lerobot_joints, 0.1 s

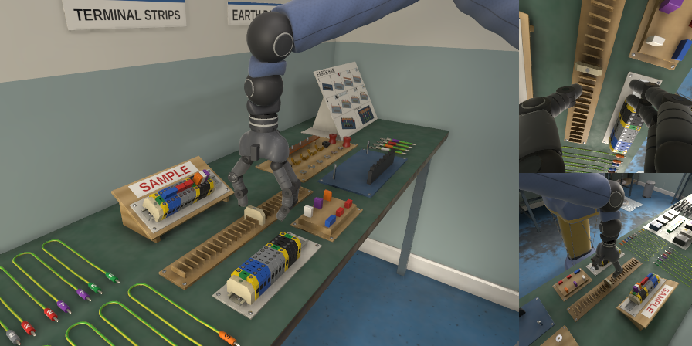R joints 120 41 -123 119 -69 14 -33, 664 -230 76, -1 1 -100, -96 -29 1, 80, tips 0 -52 177, 15 50 178, -15 50 181. Torso joints 573. Camera 203 308 473, 60 -68 -41, -75 -66 1
{"j1.pos": 119.6, "j2.pos": 41.4, "j3.pos": -122.6, "j4.pos": 119.2, "j5.pos": -69.0, "j6.pos": 13.8, "j7.pos": -32.6, "grip.pos": 52, "thumb_x.pos": 0.0, "thumb_y.pos": -51.8, "thumb_z.pos": 176.9, "index_x.pos": 15.2, "index_y.pos": 50.1, "index_z.pos": 178.4, "middle_x.pos": -15.2, "middle_y.pos": 50.4, "middle_z.pos": 181.1, "t1.pos": 573.2}

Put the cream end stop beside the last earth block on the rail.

{"j1.pos": 119.6, "j2.pos": 41.3, "j3.pos": -124.1, "j4.pos": 114.7, "j5.pos": -68.9, "j6.pos": 14.2, "j7.pos": -37.2, "grip.pos": 53, "thumb_x.pos": 0.0, "thumb_y.pos": -52.2, "thumb_z.pos": 176.9, "index_x.pos": 15.2, "index_y.pos": 50.5, "index_z.pos": 178.4, "middle_x.pos": -15.2, "middle_y.pos": 50.4, "middle_z.pos": 178.1, "t1.pos": 572.1}
